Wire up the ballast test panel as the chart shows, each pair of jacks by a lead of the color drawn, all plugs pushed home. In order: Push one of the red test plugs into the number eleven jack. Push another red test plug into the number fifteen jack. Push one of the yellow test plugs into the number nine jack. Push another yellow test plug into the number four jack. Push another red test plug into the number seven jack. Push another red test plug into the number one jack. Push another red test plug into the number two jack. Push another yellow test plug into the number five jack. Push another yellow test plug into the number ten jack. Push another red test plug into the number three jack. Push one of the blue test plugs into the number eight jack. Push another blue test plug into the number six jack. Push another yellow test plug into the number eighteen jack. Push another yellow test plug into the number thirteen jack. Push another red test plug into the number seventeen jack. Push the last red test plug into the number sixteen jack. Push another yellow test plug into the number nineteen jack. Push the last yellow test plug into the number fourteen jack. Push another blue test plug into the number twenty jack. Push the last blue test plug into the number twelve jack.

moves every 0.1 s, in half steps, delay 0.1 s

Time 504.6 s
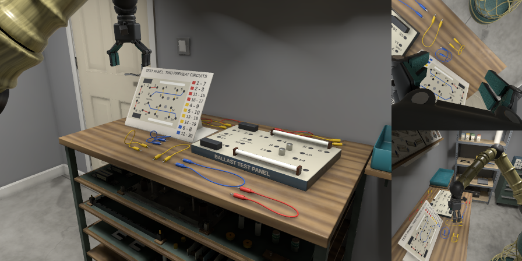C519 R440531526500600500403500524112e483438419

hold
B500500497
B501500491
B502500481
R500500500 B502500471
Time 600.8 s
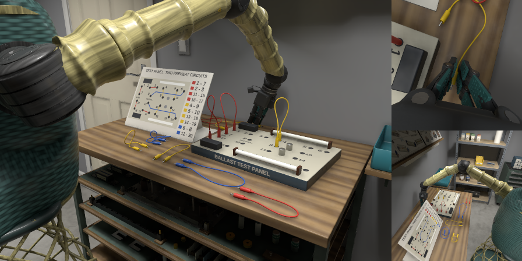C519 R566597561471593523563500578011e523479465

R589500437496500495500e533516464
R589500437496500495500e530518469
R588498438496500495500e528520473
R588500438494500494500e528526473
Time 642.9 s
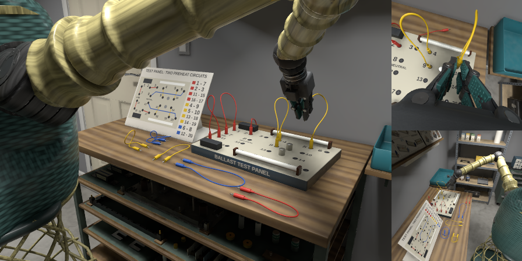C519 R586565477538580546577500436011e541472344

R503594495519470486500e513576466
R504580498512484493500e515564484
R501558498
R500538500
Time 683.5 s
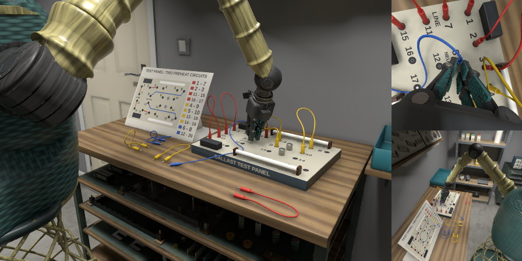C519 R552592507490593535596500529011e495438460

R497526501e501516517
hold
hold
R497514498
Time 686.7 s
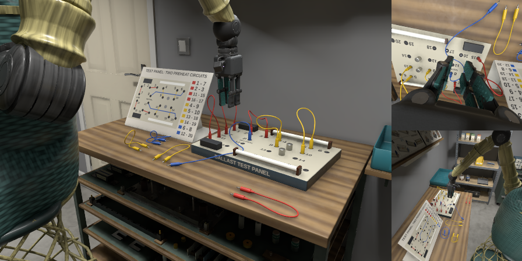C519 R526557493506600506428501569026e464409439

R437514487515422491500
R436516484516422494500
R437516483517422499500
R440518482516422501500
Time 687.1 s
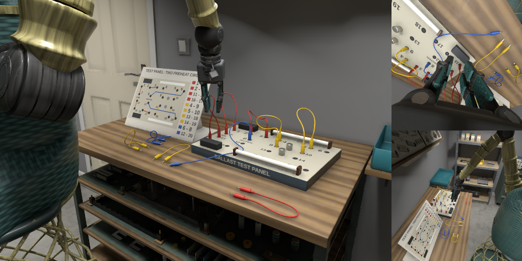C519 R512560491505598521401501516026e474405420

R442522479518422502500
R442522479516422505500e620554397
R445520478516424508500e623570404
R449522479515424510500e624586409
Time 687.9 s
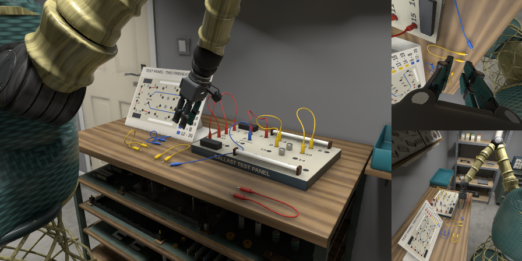C519 R488569481462589525448501415026e523433381

R460530481502422518500e571592523
R463536483501424517500e561588545
R476540489499434516500e552580556
R490538493498446513500e535560559
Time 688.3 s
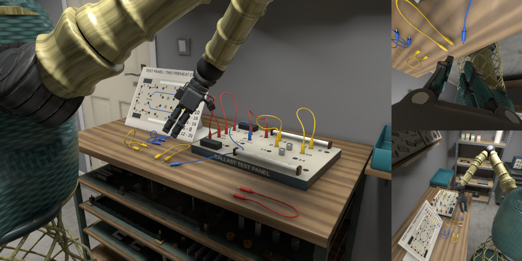C519 R480576477444583499502501400026e539453384

R496532495498462511500
R497526498497476508500
R498514499
R500504500500496500500
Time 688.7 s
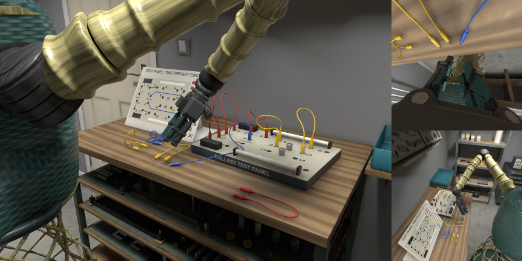C519 R479582476441579483528500404026e545464394

hold
hold
hold
hold
R503516502500504500500
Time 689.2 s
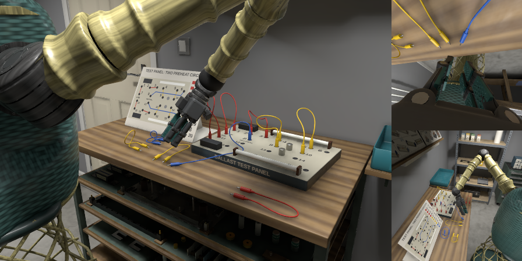C519 R479583476441579483528501404026e545464395

R505532503500506500500
R509546504500506500500
R511554505500506500500
R507554504500506500500
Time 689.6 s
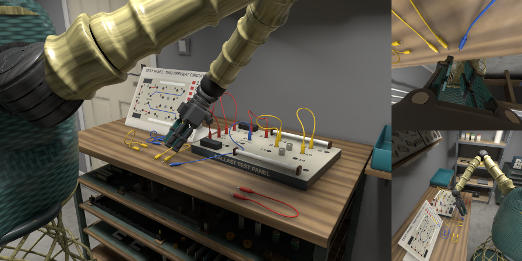C519 R480587476440579485526501403026e546467397

R503546502
R502536501
R500530500
R500520500
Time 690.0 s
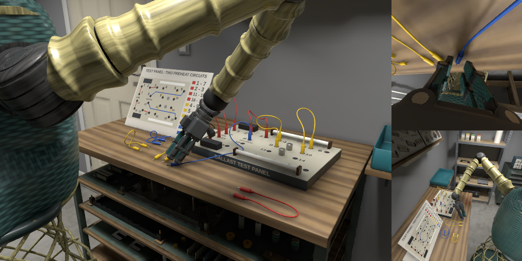C519 R482599477440579486523500403026e548473401

R500512500
hold
R500506500500502500500
hold
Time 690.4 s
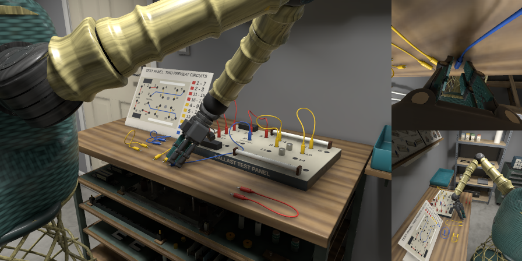C519 R482602477440579486523500403026e549475403

R498506499500500500500
hold
hold
R498502499
R498500499500500500490
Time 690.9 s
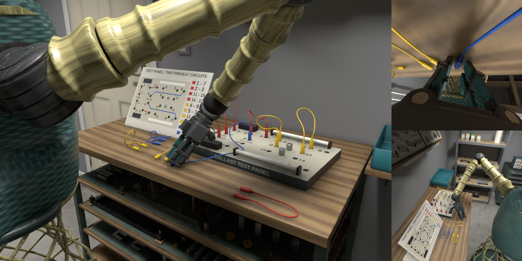C519 R482602477440579486522500402026e549475403

R498498499500500500490
R498498499500500500490
R500498500500500500484
hold
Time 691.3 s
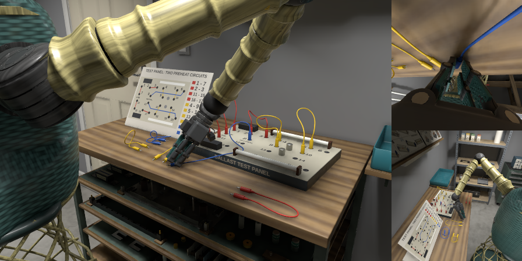C519 R482601477440579486522500402015e549474402

hold
R497498501
R497484501
R500466500501498498500
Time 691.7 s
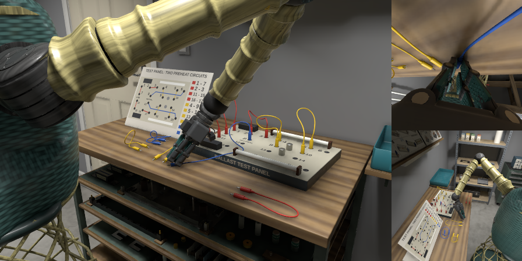C519 R482601477440579486522500402011e549474402

R508440503502496494500
R518418509502494489500
R538408518504492483500
R559412527505488477500
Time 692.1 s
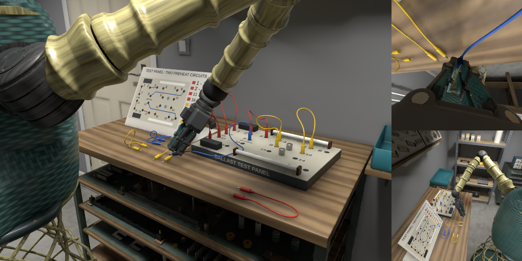C519 R484589478444582486524501403011e545465398

R572416533507486476500
R575420535508486474500
R578424534509486472500
R580426536509486472500
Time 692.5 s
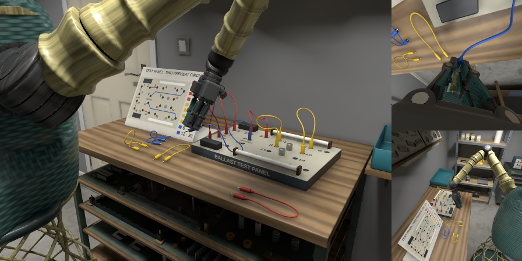C519 R498570484460591487533501406011e537451393

R584430536510486473500
R590436538510484473500
R596446539512486474500
R598456540512486474500e494490498
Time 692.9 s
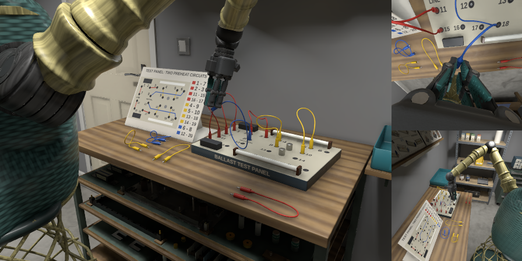C519 R514557491477597490542501409011e531442391

R604466542514486476500e499498502
R608474543514486476500e499500504
R610478541515486474500e501504506
R611480539516486475500
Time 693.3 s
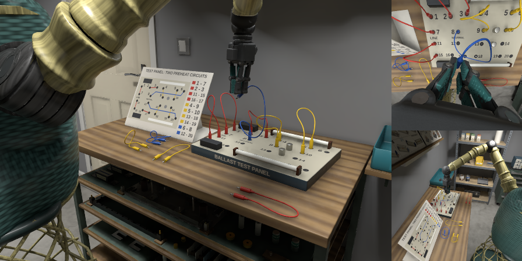C519 R539547500497600499552501415011e530441391

R612484533516486475500
R616490524516486475500
R619498511518486476500
R621502501520486477500e526534464
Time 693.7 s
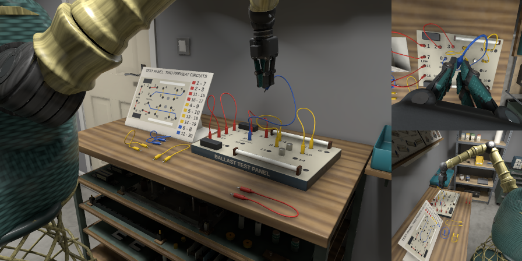C519 R564543507514598511561500421011e532443391

R621506484520486477500e529540449
R617512464520486477500e526540435
R603520438520486480500e523544410
R584526416520486480500e517550387
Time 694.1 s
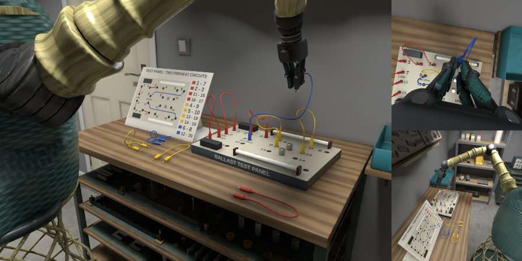C519 R589545504527592527569500428011e537451381

R565538401520486480500e512558372
R549556400520486480500e508568371
R533584424521486483500e509574398
R520606451520486484500e515576433
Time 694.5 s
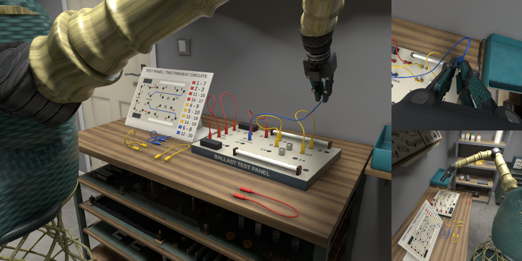C519 R605553485536582543576500436011e540464355

R510612478516490487500e520566470
R502608494511494491500e523562491
R497590501e522556503
R497572501503498499500e518546505
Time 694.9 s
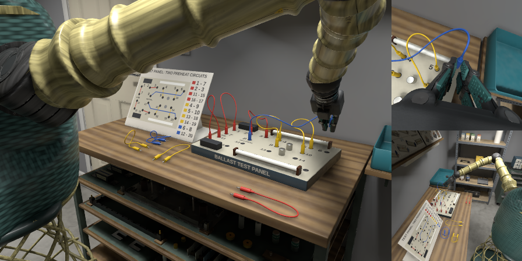C519 R608576478540573556581500442011e544478347

R498548499e511530505
R497530501501500498500e507520504
R499512502e503510502
R499502502
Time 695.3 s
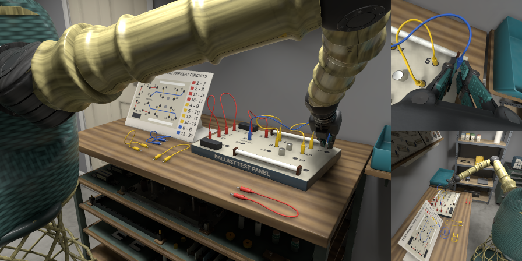C519 R607588477540572557582501442011e547486347

hold
hold
hold
R499502502499500502500
R499506502496500502500
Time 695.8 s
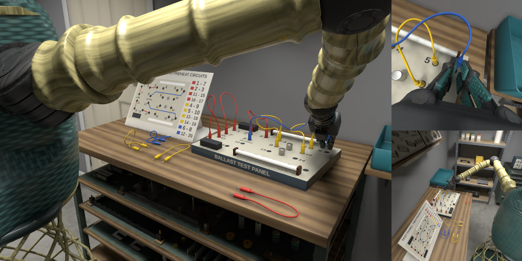C519 R607588478540572557582500442011e547486347

R499508504493500503500
R499508504
R499508502
R498510499
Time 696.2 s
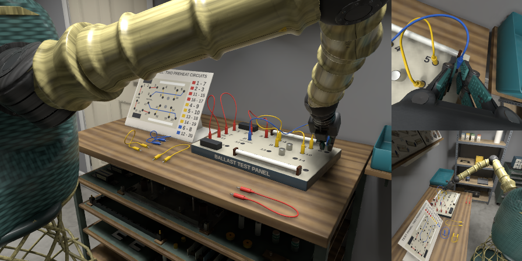C519 R608590478539574555582500442011e548484351

R500508500
R499508502
R497506501
R497504501
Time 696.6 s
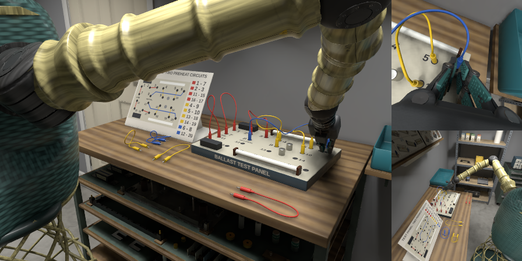C519 R608592478539574555582500442011e548485352

hold
R497502501495500504500
R497500498486500510500e495448547
R496496495477500516500e495446554
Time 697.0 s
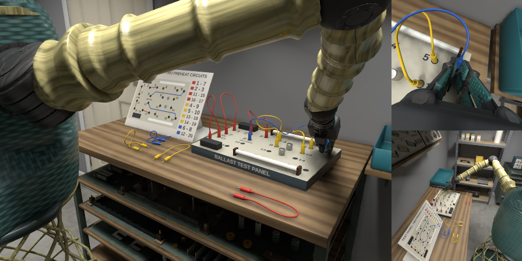C519 R608593478538575554582500442011e548484353

R496494495472502517500e499474538
R494496494471502519500
R496498495472500520500
R497496498473500518500
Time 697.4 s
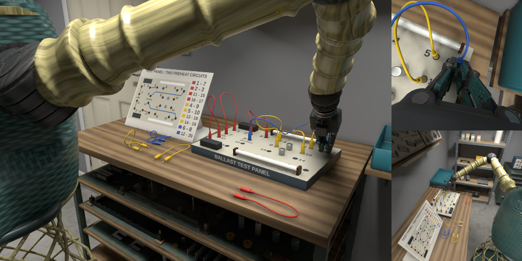C519 R607591477528588539581500442011e548477362

R497498501482500512500
hold
hold
hold
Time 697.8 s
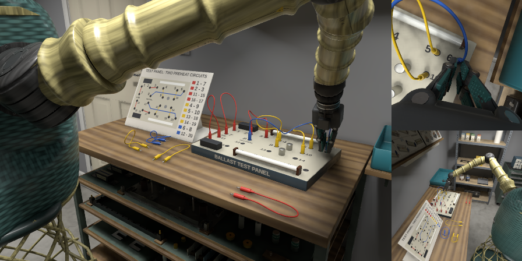C519 R607591477520594528581500442011e549476367

R497500501
R497504501
R497510501
R497516501
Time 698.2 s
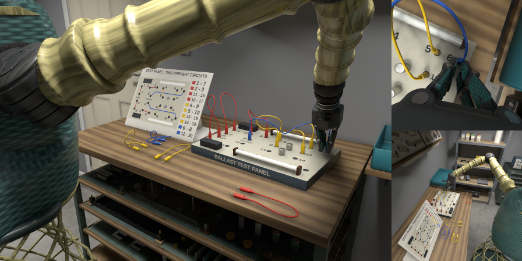C519 R606591477520594528581500442011e549476367

R498520499
R498524499
hold
R500516500
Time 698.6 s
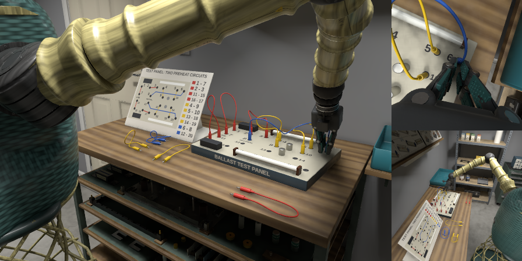C519 R606593477521593529581500442011e549477368

hold
hold
R498508499
R498502499496500502515
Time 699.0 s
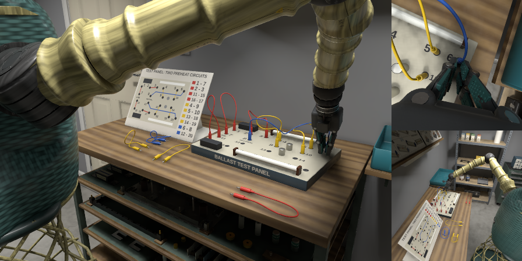C519 R606593477521593529581500442011e549477368

R498500499
hold
hold
R499494502
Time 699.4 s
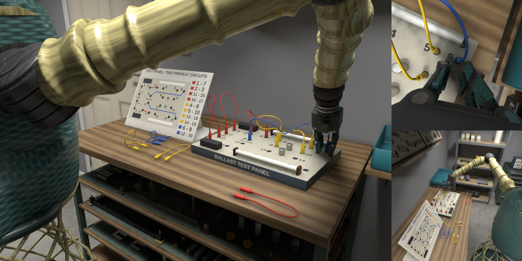C519 R606593477520594528582500442026e549477368

R496478495
R491456489
R484424480e483478453
R479400474e476472441
